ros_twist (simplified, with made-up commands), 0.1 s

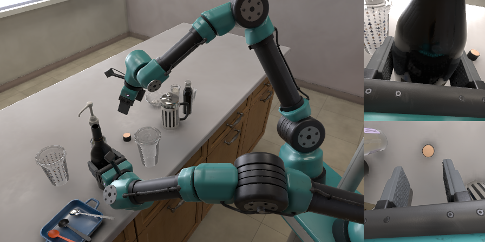R 569 -553 173, 31 -20 -93, -57 -82 -1, 50. L 705 -365 110, 34 -94 0, -94 -34 0, 75. Camera 740 334 783, -33 -72 -61, -91 41 1

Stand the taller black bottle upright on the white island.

right_twist: {linear: {x: 0.000, y: -0.001, z: 0.000}, angular: {x: 0.00, y: 0.00, z: 0.00}}
right_gripper: {position: 0.050}
left_twist: {linear: {x: 0.000, y: -0.001, z: 0.000}, angular: {x: 0.00, y: 0.00, z: 0.00}}
left_gripper: {position: 0.065}
